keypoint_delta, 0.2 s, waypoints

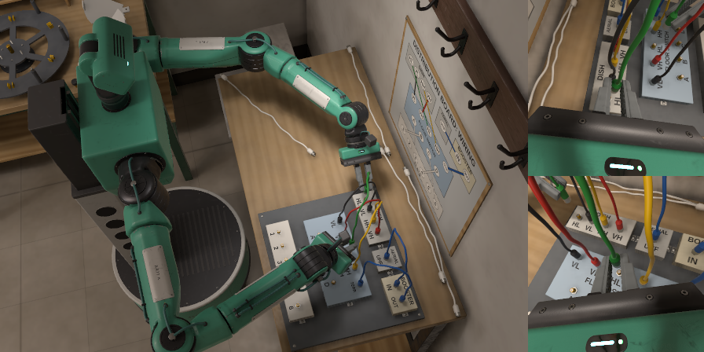R 115 1435 591, 55 66 51, 68 0 -74, 13. L 174 1430 770, 16 66 -73, -98 -1 -22, 14. Base. Camera 1542, -7 87 49, 100 9 0

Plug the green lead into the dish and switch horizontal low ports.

R500531501508501489490500509 L500530500514500503487500497 B500500500
